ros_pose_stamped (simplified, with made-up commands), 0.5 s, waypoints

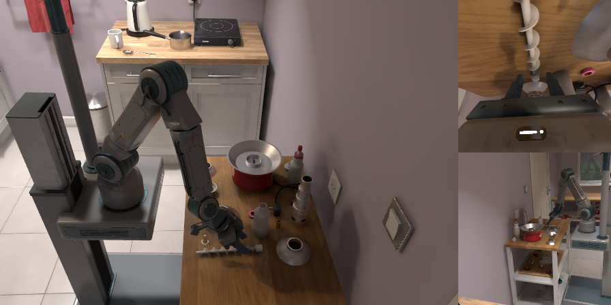R 473 -186 45, 56 6 -82, -10 100 0, 48. Base. Camera 383 -883 975, 3 78 -63, 100 -1 4
pose: {position: {x: 0.4728, y: -0.1861, z: 0.0451}, orientation: {x: -0.046, y: 0.954, z: 0.015, w: 0.297}}
gripper: {position: 0.0480}
base: {forward: 0.0000, left: 0.0000, turn_left: 0.000}

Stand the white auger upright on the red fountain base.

pose: {position: {x: 0.4747, y: -0.1858, z: 0.0168}, orientation: {x: -0.044, y: 0.954, z: 0.015, w: 0.296}}
